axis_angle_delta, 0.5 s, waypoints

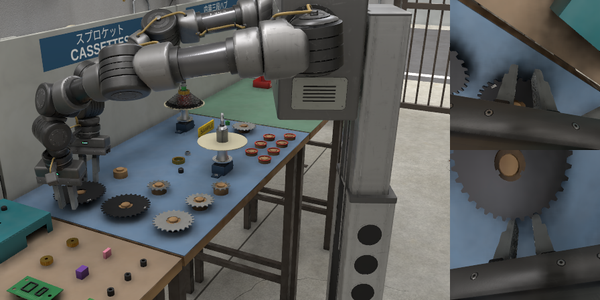R 638 -37 30, 1 16 -99, 100 -9 0, 22. L 650 115 31, -1 -16 -99, 100 -8 0, 22. Base. Camera 207 1249 648, 4 -92 -38, -100 -4 0

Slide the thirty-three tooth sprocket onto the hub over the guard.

right position: -1.0 1.1 5.2; rotation: 0.11 -0.02 0.99 7.9
left position: -3.0 -0.1 5.1; rotation: -0.11 0.03 0.99 7.5
base: 0.0 0.0 0.0
